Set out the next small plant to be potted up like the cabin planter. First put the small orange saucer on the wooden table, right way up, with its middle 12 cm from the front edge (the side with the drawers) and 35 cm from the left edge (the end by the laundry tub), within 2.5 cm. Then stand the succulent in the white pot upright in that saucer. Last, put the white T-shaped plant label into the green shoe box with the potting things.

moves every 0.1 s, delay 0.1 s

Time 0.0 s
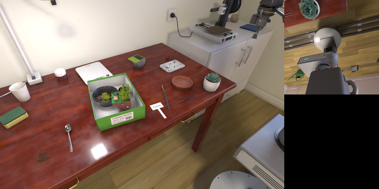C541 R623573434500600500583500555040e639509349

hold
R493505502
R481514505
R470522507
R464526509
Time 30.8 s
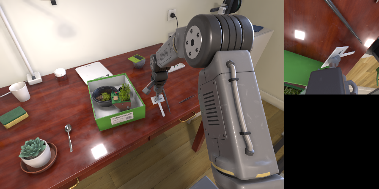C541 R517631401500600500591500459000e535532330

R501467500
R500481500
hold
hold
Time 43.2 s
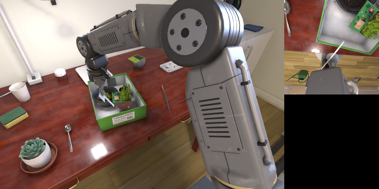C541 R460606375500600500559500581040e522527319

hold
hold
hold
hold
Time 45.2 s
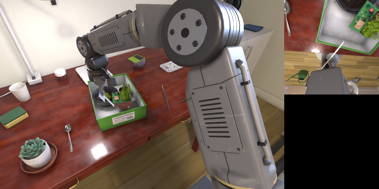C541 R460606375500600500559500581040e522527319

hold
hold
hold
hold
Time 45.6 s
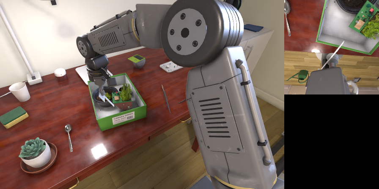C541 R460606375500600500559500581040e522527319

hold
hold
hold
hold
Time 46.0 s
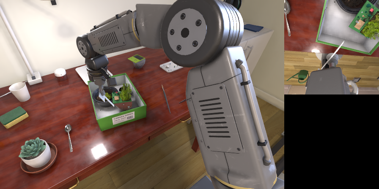C541 R460606375500600500559500581040e522527319

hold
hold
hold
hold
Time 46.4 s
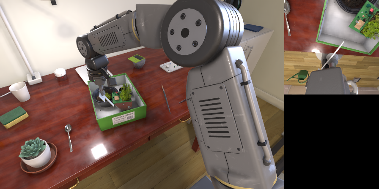C541 R460606375500600500559500581040e522527319

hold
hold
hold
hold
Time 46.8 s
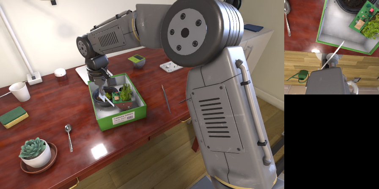C541 R460606375500600500559500581040e522527319

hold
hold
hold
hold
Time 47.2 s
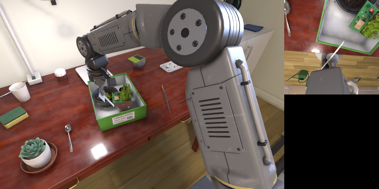C541 R460606375500600500559500581040e522527319

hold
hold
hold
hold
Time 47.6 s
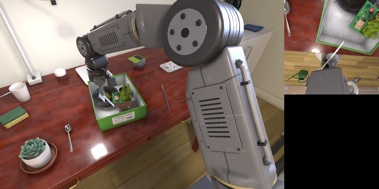C541 R460606375500600500559500581040e522527319

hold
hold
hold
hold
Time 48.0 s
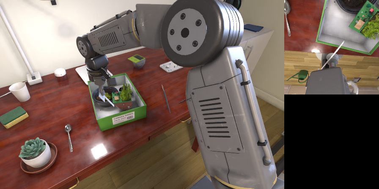C541 R460606375500600500559500581040e522527319

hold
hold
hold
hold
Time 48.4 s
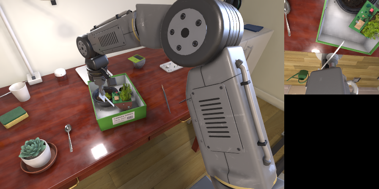C541 R460606375500600500559500581040e522527319

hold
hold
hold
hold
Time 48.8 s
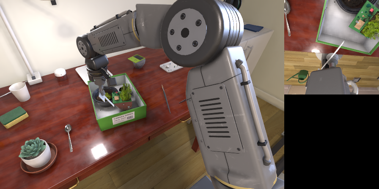C541 R460606375500600500559500581040e522527319

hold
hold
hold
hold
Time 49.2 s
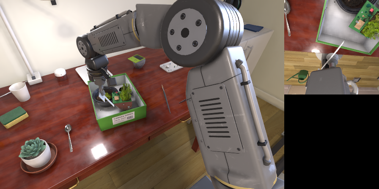C541 R460606375500600500559500581040e522527319

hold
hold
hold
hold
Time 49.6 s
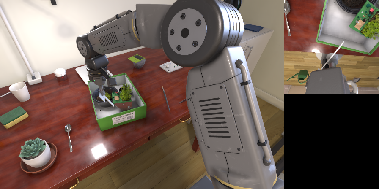C541 R460606375500600500559500581040e522527319

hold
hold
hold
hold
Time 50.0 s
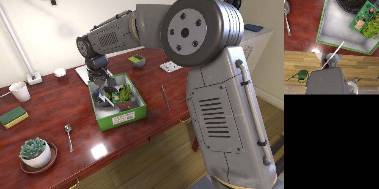C541 R460606375500600500559500581040e522527319

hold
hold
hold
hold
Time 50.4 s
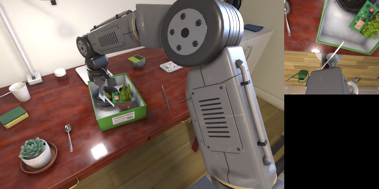C541 R460606375500600500559500581040e522527319

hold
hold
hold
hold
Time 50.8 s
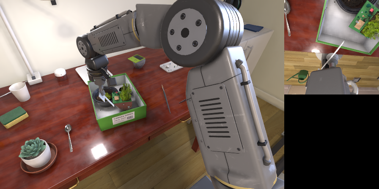C541 R460606375500600500559500581040e522527319

R490499502502506504500
R481498505503512509500
R477498506504515510500
R477499507504515510500
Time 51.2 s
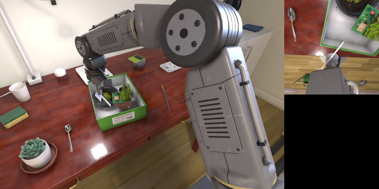C541 R455605376491600503568503573040e520527319

R477499506504514511500
R478498506504514511500
R478498506504514511500
R477499507504514511500
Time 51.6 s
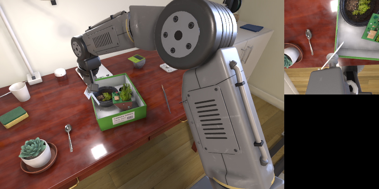C541 R445604378478597512581512557040e518527318

R478501507504515511500
R478503507504515510500
R479505508504514510500
R480508508504514511500
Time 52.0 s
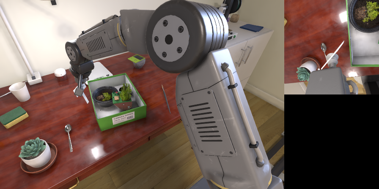C541 R436605381468592522589521541040e515528318

R481510509504514511500
R483512509505514510500
R485515509505515510500
R487517509504515511500
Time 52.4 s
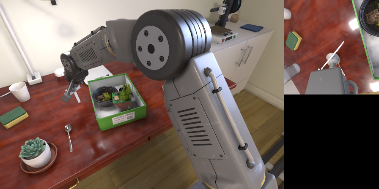C541 R427610385459583537591535520040e506531315

R489518509504514511500
R491520509504514510500
R491520509504515510500
R493521509504515511500
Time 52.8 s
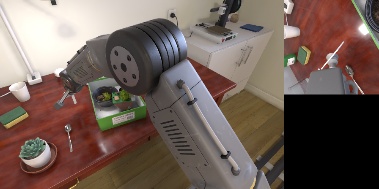C541 R422619389456574551587549503040e495537311

R493520508504514511500
R494519507504513509500
R497517503503508505500
R501515498
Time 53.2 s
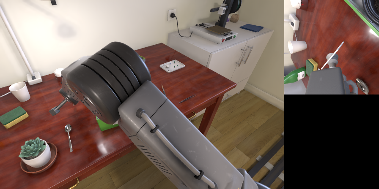C541 R419627392458565563578562489040e482545304

R505514494499500500500
R506515490497500498500
R507516489494500496500
R507515489492500495500
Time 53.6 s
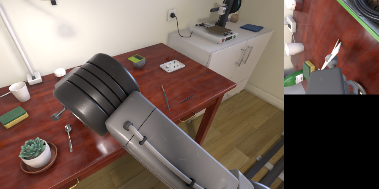C541 R421633389459567562579560487040e482545304

R507512492491500494500
R504510493489500493500
R503509495487500492500
R504509495486500491500
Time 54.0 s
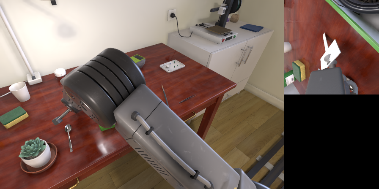C541 R423638386464577553583552480040e485545307

R504508495486500491500
R504507496488500492500
R503504498492501495500
R501502500
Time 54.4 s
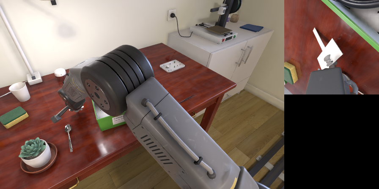C541 R425641384475590537589536472040e488547315

R500500500499500499500
hold
hold
hold
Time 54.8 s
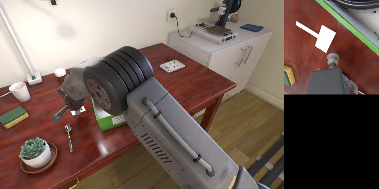C541 R425641384477591535589534471040e488547315

hold
hold
hold
hold
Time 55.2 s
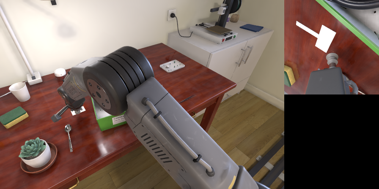C541 R425641384477591535589534471040e488547315

hold
hold
hold
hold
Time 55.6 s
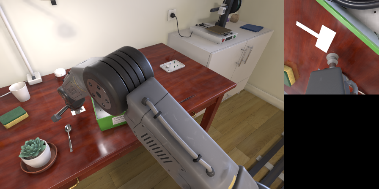C541 R425641384477591535589534471040e488547315

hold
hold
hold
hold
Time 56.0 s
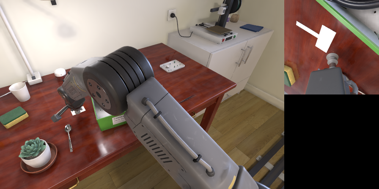C541 R425641384477591535589534471040e488547315

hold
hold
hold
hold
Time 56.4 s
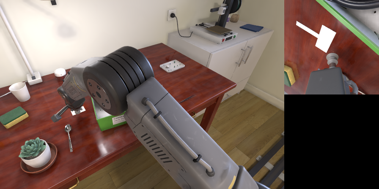C541 R425641384477591535589534471040e488547315

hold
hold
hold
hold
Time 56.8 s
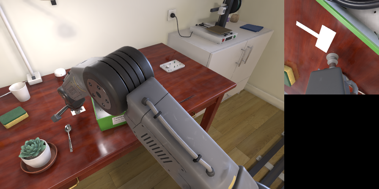C541 R425641384477591535589534471040e488547315

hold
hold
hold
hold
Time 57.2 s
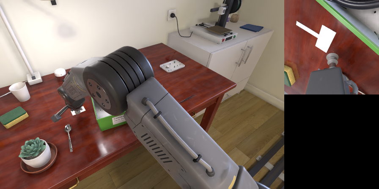C541 R425641384477591535589534471040e488547315

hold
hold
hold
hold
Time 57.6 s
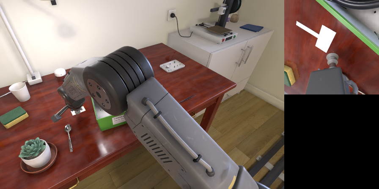C541 R425641384477591535589534471040e488547315

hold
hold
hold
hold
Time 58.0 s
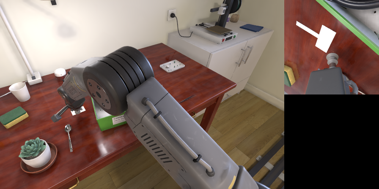C541 R425641384477591535589534471040e488547315

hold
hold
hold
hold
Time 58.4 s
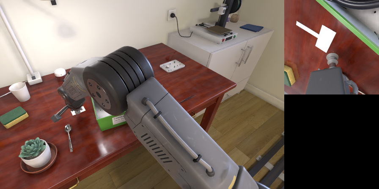C541 R425641384477591535589534471040e488547315

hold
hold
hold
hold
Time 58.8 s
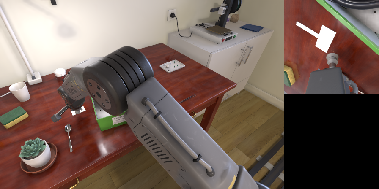C541 R425641384477591535589534471040e488547315

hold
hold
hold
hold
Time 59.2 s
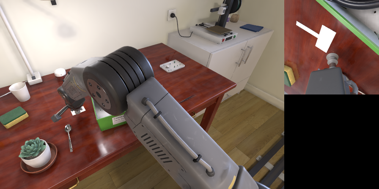C541 R425641384477591535589534471040e488547315

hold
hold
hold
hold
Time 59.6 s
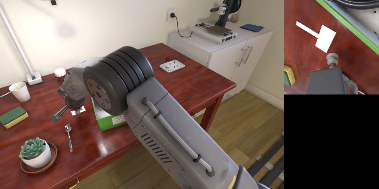C541 R425641384477591535589534471040e488547315

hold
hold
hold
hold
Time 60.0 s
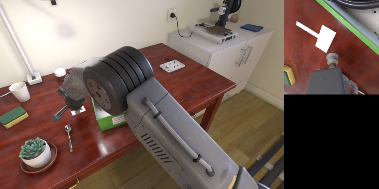C541 R425641384477591535589534471040e488547315

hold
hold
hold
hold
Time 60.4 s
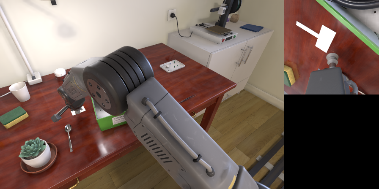C541 R425641384477591535589534471040e488547315

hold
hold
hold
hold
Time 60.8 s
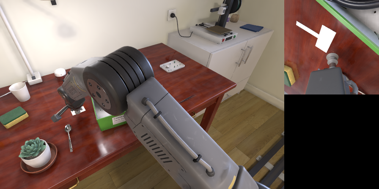C541 R425641384477591535589534471040e488547315

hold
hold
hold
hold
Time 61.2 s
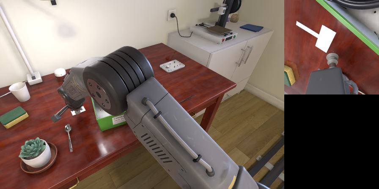C541 R425641384477591535589534471040e488547315

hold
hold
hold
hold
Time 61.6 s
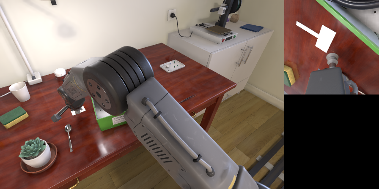C541 R425641384477591535589534471040e488547315

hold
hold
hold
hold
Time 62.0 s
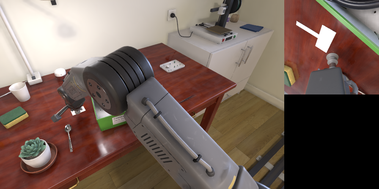C541 R425641384477591535589534471040e488547315

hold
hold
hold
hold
